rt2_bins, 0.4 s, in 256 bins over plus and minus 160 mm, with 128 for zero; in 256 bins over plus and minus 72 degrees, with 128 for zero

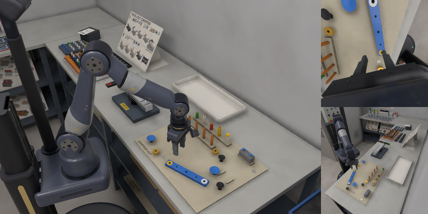R 463 -123 103, 0 1 -100, -77 -64 -1, 44. Camera 144 -961 972, 23 77 -59, 95 -30 -3

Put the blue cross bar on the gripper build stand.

0 135 86 89 128 128 120 152
